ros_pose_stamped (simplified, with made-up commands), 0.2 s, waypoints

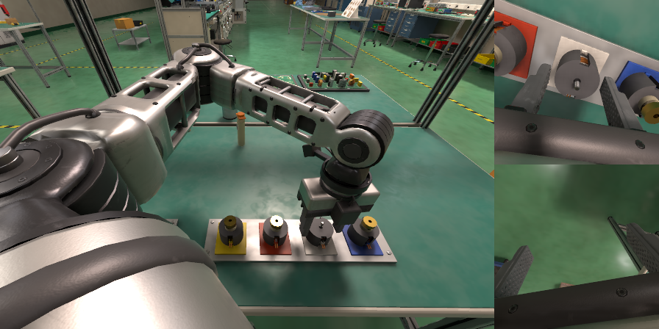R 250 -420 282, 0 1 -100, 20 98 1, 110. L 348 129 49, 0 0 -100, 82 -57 0, 59. Base. Head 49 41. Camera 96 63 403, 50 56 -66, 75 -66 0
right_pose: {position: {x: 0.2499, y: -0.4202, z: 0.2816}, orientation: {x: 0.100, y: 0.995, z: 0.003, w: 0.001}}
right_gripper: {position: 0.1100}
left_pose: {position: {x: 0.3481, y: 0.1291, z: 0.0487}, orientation: {x: -0.886, y: -0.464, z: 0.000, w: 0.001}}
left_gripper: {position: 0.0591}
base: {forward: 0.0000, left: 0.0000, turn_left: 0.000}
head: {pan: 0.849, tilt: 0.721}

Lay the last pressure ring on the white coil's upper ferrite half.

left_pose: {position: {x: 0.3470, y: 0.1328, z: 0.0721}, orientation: {x: -0.884, y: -0.468, z: 0.000, w: 0.001}}
